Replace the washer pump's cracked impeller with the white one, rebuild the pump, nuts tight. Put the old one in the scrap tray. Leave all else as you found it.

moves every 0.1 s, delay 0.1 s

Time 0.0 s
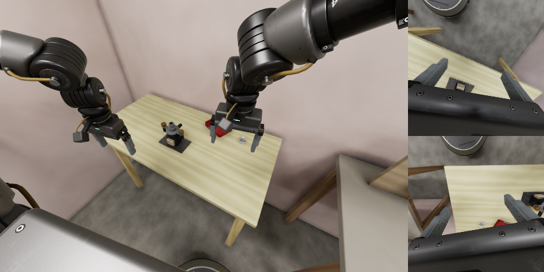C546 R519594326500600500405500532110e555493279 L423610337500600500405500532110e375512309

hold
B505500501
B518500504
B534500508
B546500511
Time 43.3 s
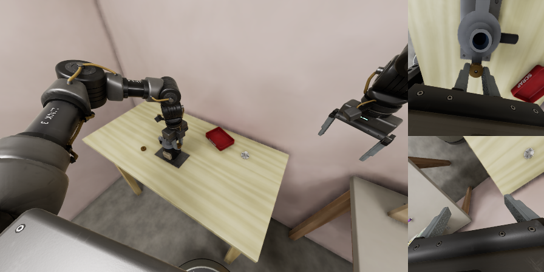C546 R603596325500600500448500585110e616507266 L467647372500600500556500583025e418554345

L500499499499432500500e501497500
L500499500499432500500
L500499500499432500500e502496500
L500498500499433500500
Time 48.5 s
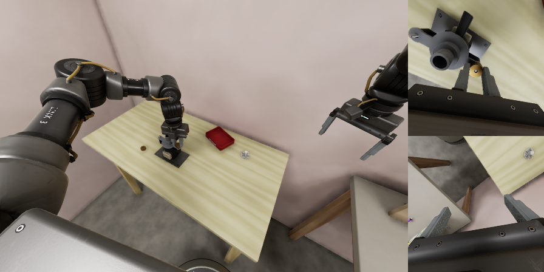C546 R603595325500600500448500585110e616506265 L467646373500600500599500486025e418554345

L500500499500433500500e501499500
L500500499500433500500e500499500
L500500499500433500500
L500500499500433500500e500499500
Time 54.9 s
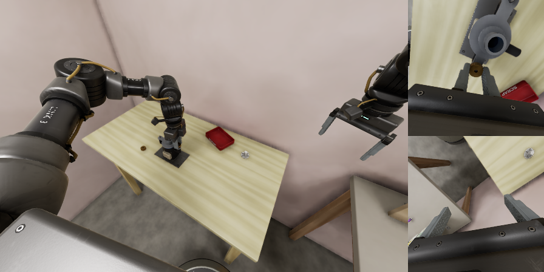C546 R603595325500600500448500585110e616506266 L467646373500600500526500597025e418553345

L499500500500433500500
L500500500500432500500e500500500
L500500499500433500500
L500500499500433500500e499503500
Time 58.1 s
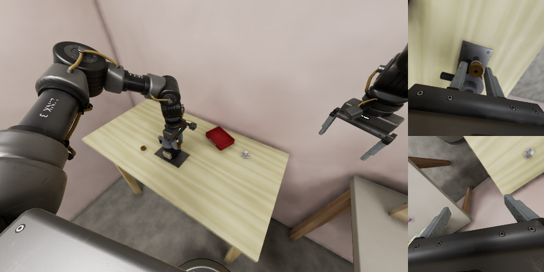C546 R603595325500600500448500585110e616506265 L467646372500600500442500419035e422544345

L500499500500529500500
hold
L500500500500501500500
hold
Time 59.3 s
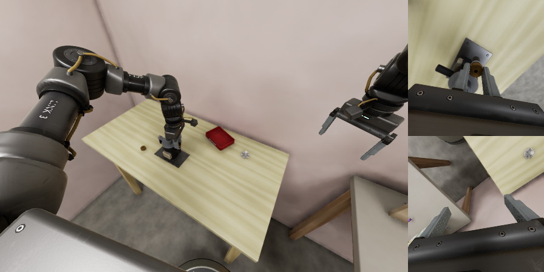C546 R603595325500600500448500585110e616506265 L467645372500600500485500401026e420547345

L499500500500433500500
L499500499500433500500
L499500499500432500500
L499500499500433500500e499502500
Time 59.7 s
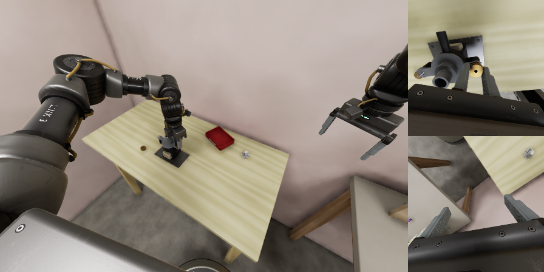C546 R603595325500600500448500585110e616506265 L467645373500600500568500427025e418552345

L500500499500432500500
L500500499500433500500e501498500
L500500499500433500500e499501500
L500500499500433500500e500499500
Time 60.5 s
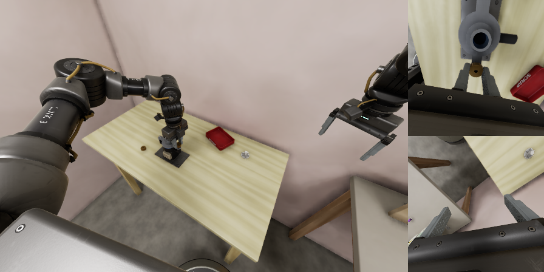C546 R603595325500600500448500585110e616506266 L467645373500600500556500583025e418553345

L500500499500433500500e500499500
L500500499500433500500
L500500500500432500500e501497500
L500500500500432500500e500500500
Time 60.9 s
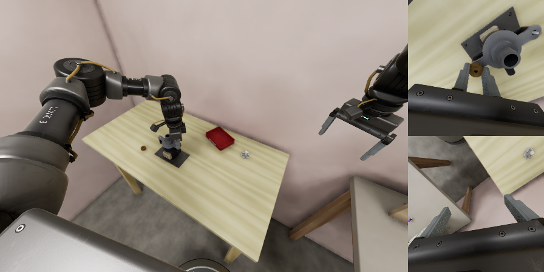C546 R603595325500600500448500585110e616506265 L467645372500600500471500596025e418553345

L500500500500433500500e501498500
L500500500500433500500e499500500
L500500500500441500510
L500500500500481500500
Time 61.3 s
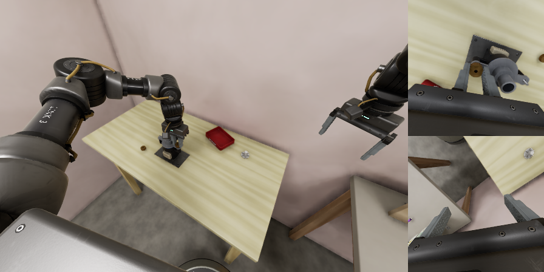C546 R603594325500600500448500585110e616506265 L467645372500600500407500537025e418553345

L500500500500526500500
L500500500500555500500e503489500
L500499500500562500500
L500499500500563500500
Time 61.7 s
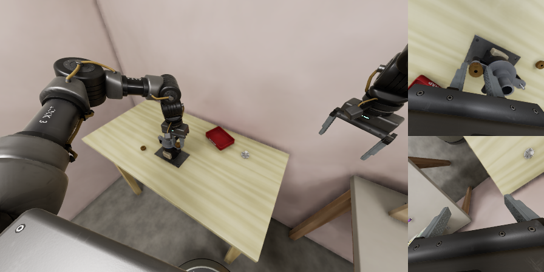C546 R603594325500600500448500585110e616506265 L467645372500600500411500546035e418552345

L500500499500563500500e506489500
L500500500500563500500
L500500500500563500500
L500499500500563500500
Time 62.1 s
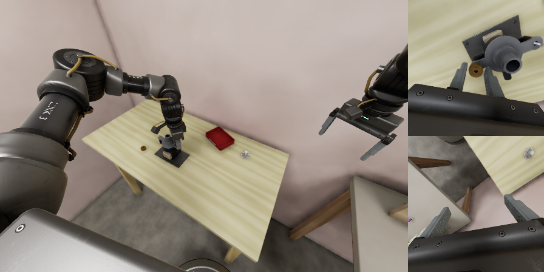C546 R603595325500600500448500585110e616506266 L467646372500600500476500597035e420548345

L500499500500563500500
L500500500500563500500e501494499
L500500500500562500500e499502500
L500500499500562500500
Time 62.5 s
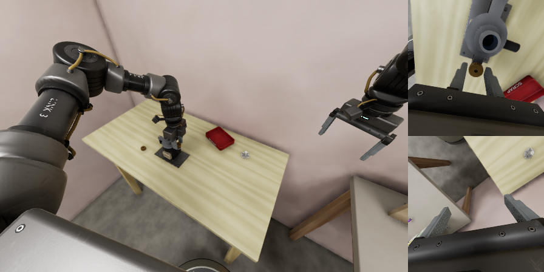C546 R603595325500600500448500585110e616506266 L467645373500600500556500583035e422544345

L500500500500563500500e498502500
L500500500500563500500
L500500500500563500500e499502500
L500499500500563500500
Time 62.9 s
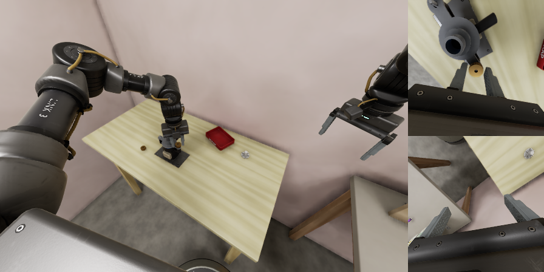C546 R603594325500600500448500585110e616506265 L467645372500600500599500513035e421545345

L500500499500555500483e497503500
L500500500500517500500
L500500500500472500500
L500500500500444500500
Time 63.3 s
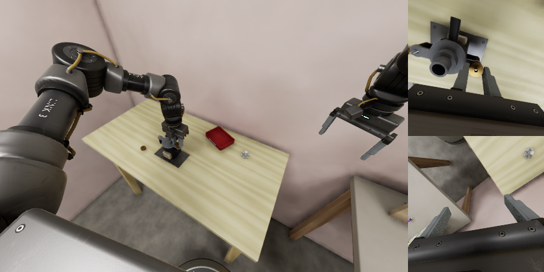C546 R603594325500600500448500585110e616506265 L467645372500600500590500457027e420547345

L500500500500437500500
L500500500500437500500
L500500500500437500500
L500500500500437500500e495508500
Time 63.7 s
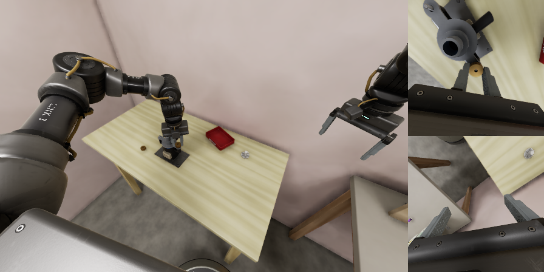C546 R603594325500600500448500585110e616506265 L467645372500600500596500526027e419550345

L500500500500437500500e499501500
L500500500500437500500
L500500500500437500500e499501500
L500500500500437500500e500499500
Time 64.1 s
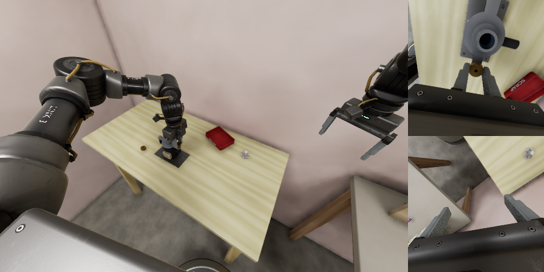C546 R603594325500600500448500585110e616506265 L467645373500600500545500590027e418553345

L500500500500437500500
L500500500500437500500e500498500
L499500500500437500500
L500499500500437500500e502496500
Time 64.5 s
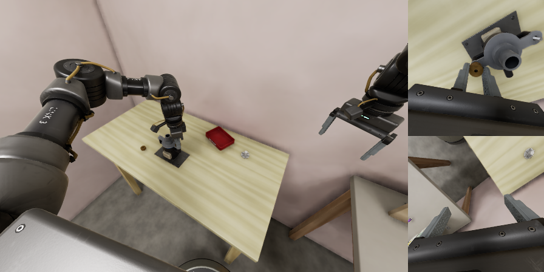C546 R603595325500600500448500585110e616506265 L467645373500600500463500593027e418553345

L499499500500436500500e501497500
L500498499500437500500
L500498499500440500500
L500498499500460500500
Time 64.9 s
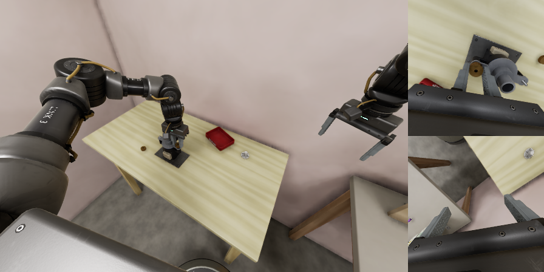C546 R603595325500600500448500585110e616507266 L467646372500600500406500535027e418553345

L500499500500482500500
L500499500
hold
hold
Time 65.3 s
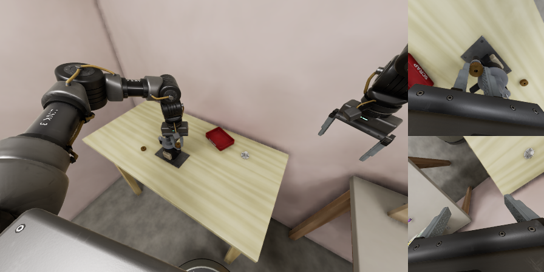C546 R603596325500600500448500585110e616507266 L467645372500600500400500499027e417556345

L500494500
L501489499500502500500
L505486497500508500500e502483499
L511487494500517500500e510479500
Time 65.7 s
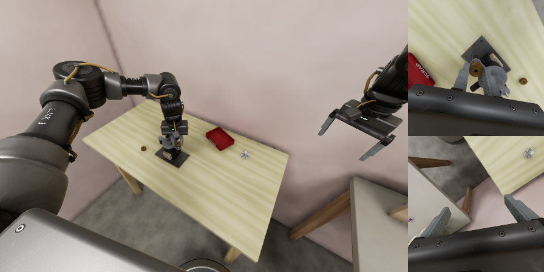C546 R603595325500600500448500585110e616507266 L467643372500600500400500501027e417554345

L523494487500529500500e520485502
L534504481500539500500e527494504
L541517477500546500500e535503505
L542525478500549500500e536511505
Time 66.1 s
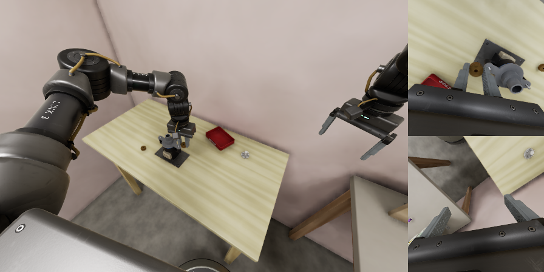C546 R603595325500600500448500585110e616506266 L477641367500600500409500541027e423548346

L536535480500553500500
L527542485500554500500
L517547490500552500500
L510546494500546499500
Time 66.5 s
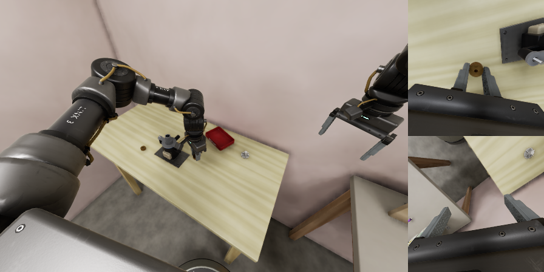C546 R603595325500600500448500585110e616506266 L489655360499600500457500590027e437554347

L505539497500536499500
L502529499500526499500
L501519500501514500500
L500513499
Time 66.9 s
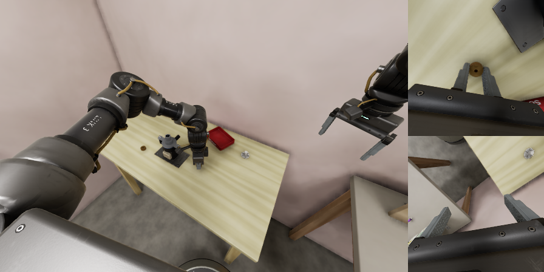C546 R603595325500600500448500585110e616506265 L491670359500600500500500600027e443563347

L500506499500501500500
hold
L500500500
hold
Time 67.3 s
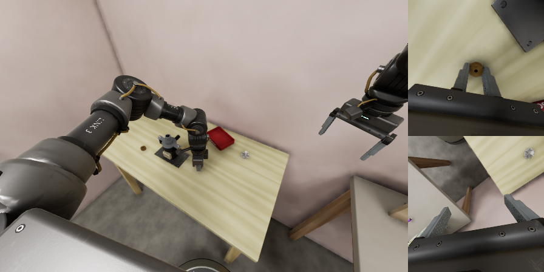C546 R603595325500600500448500585110e616506265 L491672359500600500503500600027e444565347

hold
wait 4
L500500500500500500517
hold
hold
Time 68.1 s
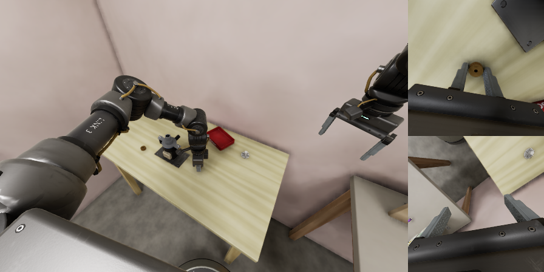C546 R603595325500600500448500585110e616506266 L492672359500600500503500600040e444565347

hold
L500497500e501495500
L500491500e501491501
L499480500500507500500e498483502
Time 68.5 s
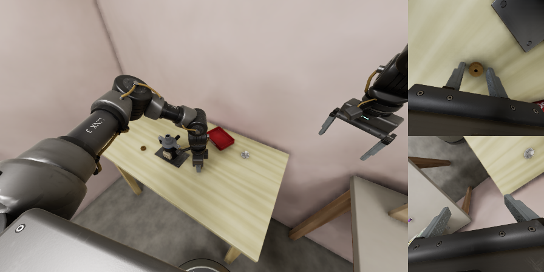C546 R603595325500600500448500585110e616506265 L492672359500600500503500600044e444565347

L497469501500519500500e494473501
L492459505500531500500e491462500
L486457508500539500500e484463499
L480458511500544500503e477468498
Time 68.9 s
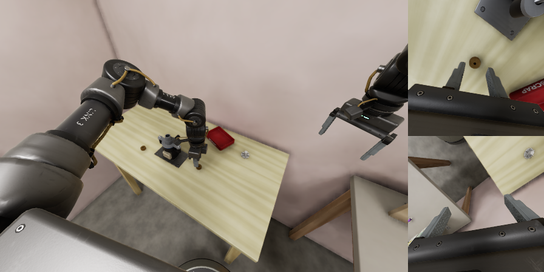C546 R603595325500600500448500585110e616506265 L490659360500600500530500595044e442555347

L474461514500545500500e474468496
L469464517500545500500e471472495
L465467520500545500500e467482495
L463470521500546500500e465487494
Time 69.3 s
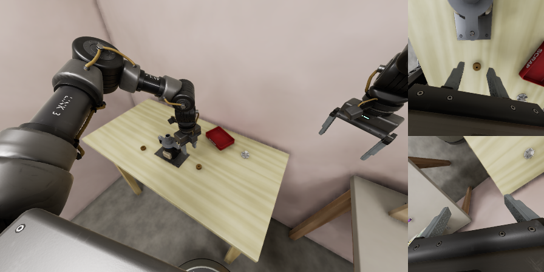C546 R603595325500600500448500585110e616506266 L478643367500600500583500555047e429541345

L461472523500546500500e469490494
L462477522500545500500e471490493
L463481521500545500500e475494494
L466489519500545500500e480498495
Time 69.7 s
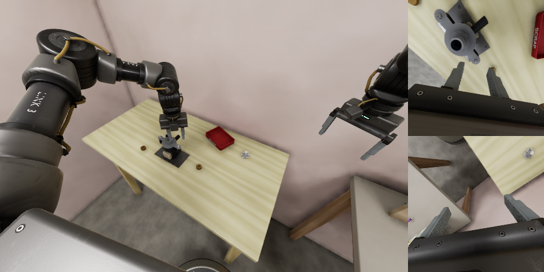C546 R603595325500600500448500585110e616506265 L465634374501600500600499506047e420538344

L472497517500545500500e486502497
L479509512500539501500e492509500
L488519506501528501500e495515502
L495523502501515500500
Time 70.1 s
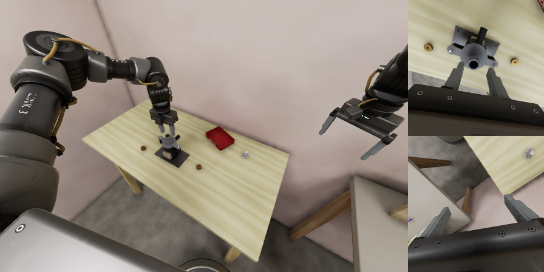C546 R603594325500600500448500585110e616506266 L455634380500600499588500452047e414539342

L499521500500506500500
L501514500500502500471
L501507500
hold
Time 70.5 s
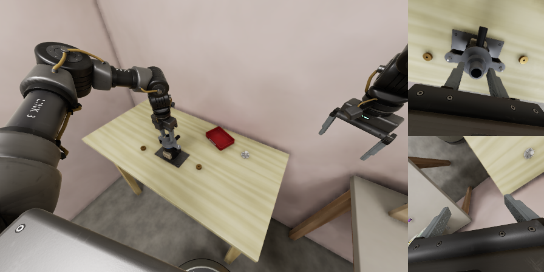C546 R603595325500600500448500585110e616506265 L454641381500600500583500444047e414544343

hold
hold
hold
L500498499
L500493499
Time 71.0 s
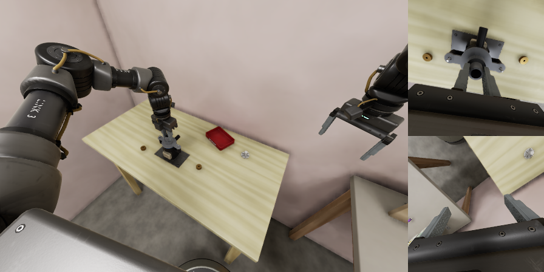C546 R603595325500600500448500585110e616506265 L454641381500600500583500444026e414545343

L500489500
L500486500
L500486500
L501487499
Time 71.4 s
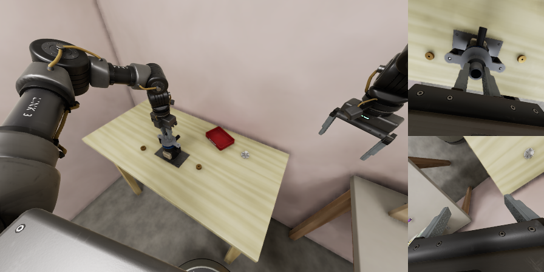C546 R603595325500600500448500585110e616506266 L454637381500600500583500445026e413543343

L500490500
L500494500
hold
hold
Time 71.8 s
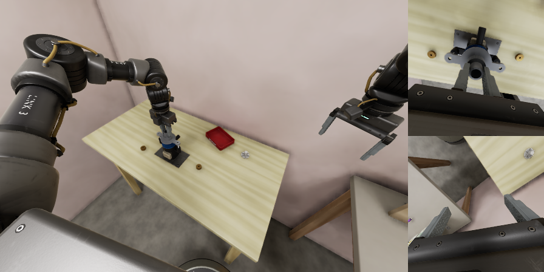C546 R603595325500600500448500585110e616506266 L454634381500600500583500445026e413540342

L497496498
L492492494
L479492487
L465498479
L454508473
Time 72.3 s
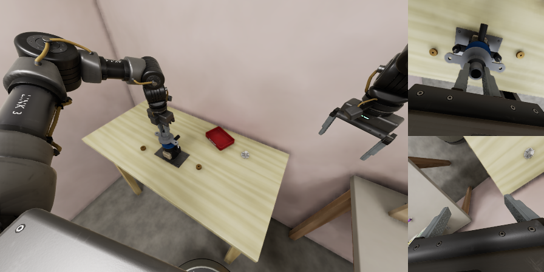C546 R603595325500600500448500585110e616506265 L451632378500600500583500444026e408539341

L452518471
L459532474
L468543479e470529488
L478552486
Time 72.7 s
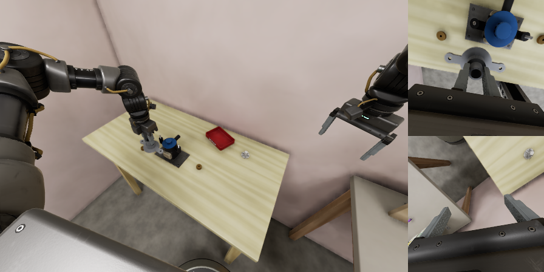C546 R603594325500600500448500585110e617506266 L434638369500600500583500444026e391543334

L486554492
L493548496e498533502
L497538498e500531502
L499525499e501520501
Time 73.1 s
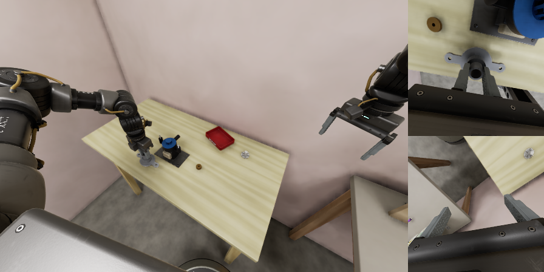C546 R603595325500600500448500585110e616506265 L427658364500600499583500444026e387556333

L500516499
L501507500
hold
L500500500
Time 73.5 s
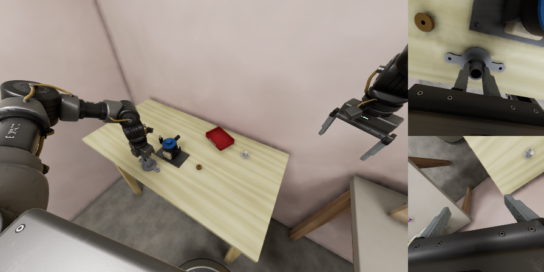C546 R603595325500600500448500585110e616506266 L427666364500600500583500444026e387562334

hold
hold
L500500500500500500520
hold
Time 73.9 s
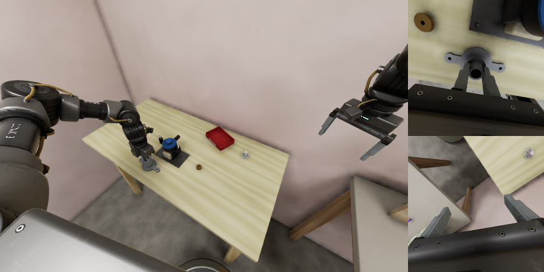C546 R603595325500600500448500585110e616506266 L427666364500600500583500444026e387562334

hold
L500500500
L500497500
L500492500
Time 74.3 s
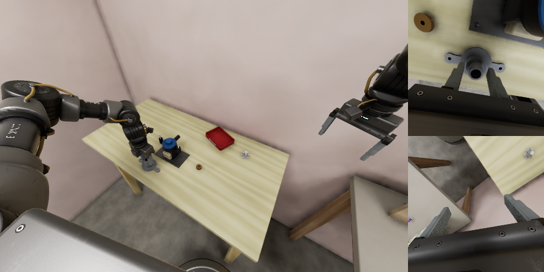C546 R603595325500600500448500585110e616506266 L427666364500600500583500444046e387562334

L502481501
L504469502
L512461507500500500504
L524460515
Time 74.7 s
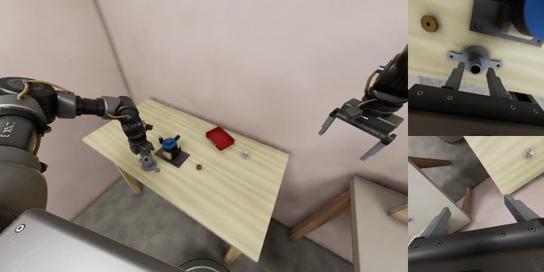C546 R603595325500600500448500585110e616506265 L428660365500600500583500444046e386558333

L535464521
L542470525
L544477527
L544483527
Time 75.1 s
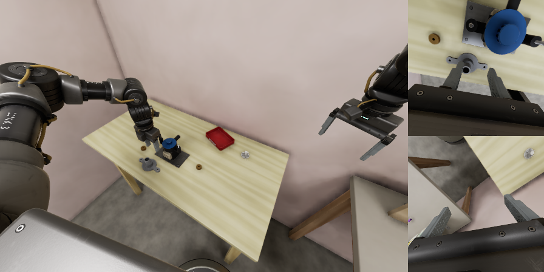C546 R603595325500600500448500585110e616506266 L439646372500600500583500444050e395551338

L536494522
L524509514e530504510
L511518507
L503519503
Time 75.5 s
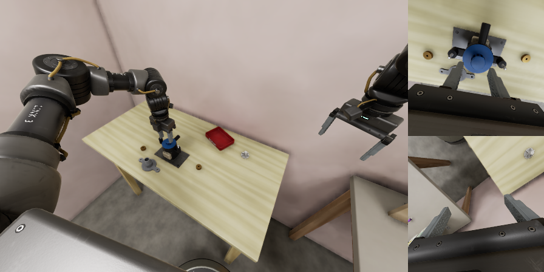C546 R603595325500600500448500585110e616506266 L453643380500600500583500445050e410550343

L500513501
hold
hold
hold
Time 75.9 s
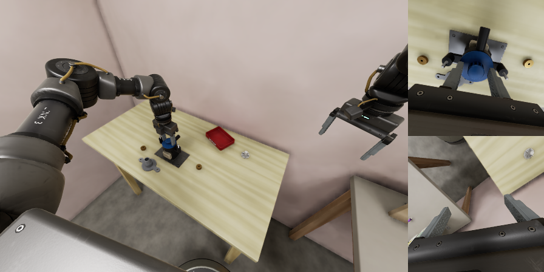C546 R603594325500600500448500585110e616506265 L454648381500600500583500445050e413553344

L500499500500500500477
hold
hold
hold
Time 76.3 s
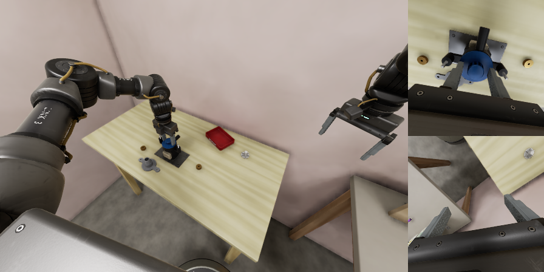C546 R603595325500600500448500585110e616506266 L454648381500600500583500445043e413553344

hold
hold
L500498500500500500494
L500494500
L500487500
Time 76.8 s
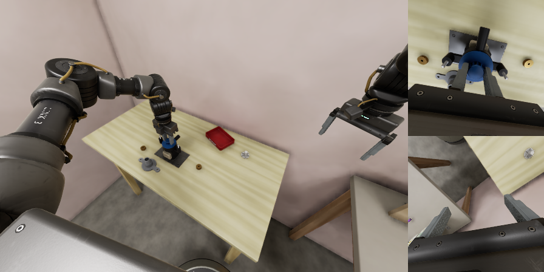C546 R603595325500600500448500585110e616506265 L454648381500600500583500445031e413553344

L500480499
L500478499
L500481500
L500489500
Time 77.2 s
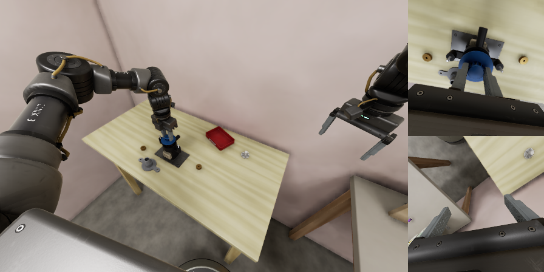C546 R603595325500600500448500585110e616506266 L454640381500600500583500445031e412548344

L500495500
hold
hold
hold
L500498494
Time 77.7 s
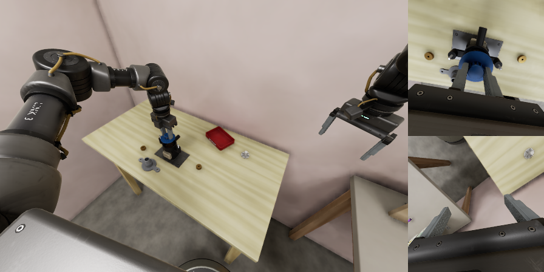C546 R603595325500600500448500585110e616506265 L454639381500600500583500445031e412547343

L501497486
L503500472
L504505459500501500500
L505511448e481503494
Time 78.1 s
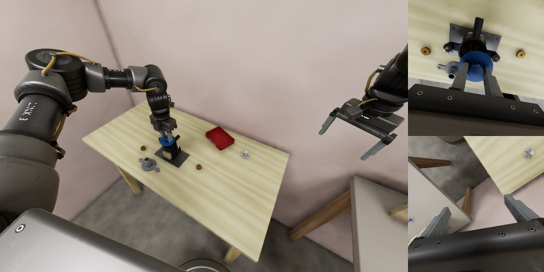C546 R603595325500600500448500585110e616506265 L455638374500600500583500444031e409547342

L505516444500502500500
L504526447
L504537454499502500500
L503548466
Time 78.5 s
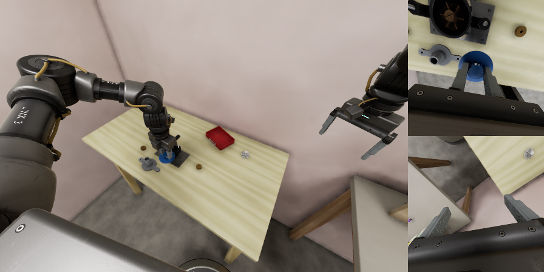C546 R603594325500600500448500585110e616506266 L456646353500600501582501443031e403550341

L502551478
L501547488500501499500
L501538494
L500525498
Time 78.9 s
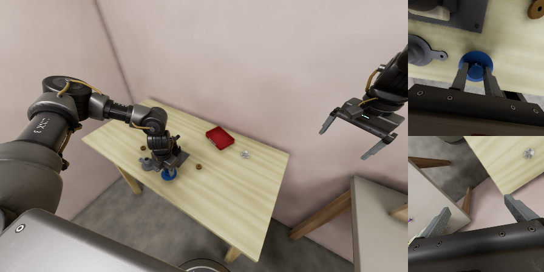C546 R603594325500600500448500585110e616506265 L457664345500600500581500441031e405563342

L500516499e505507501
L500507500e504501501
Le501500500
hold
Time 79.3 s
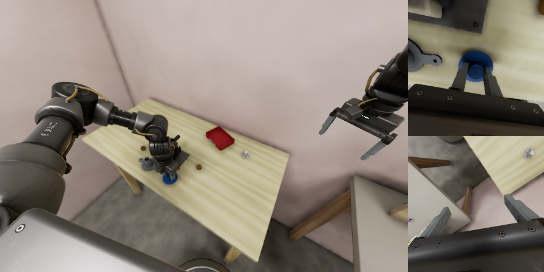C546 R603594325500600500448500585110e616506265 L457670345500600500581500441031e406567342

hold
hold
L500500500500500500519
hold
hold
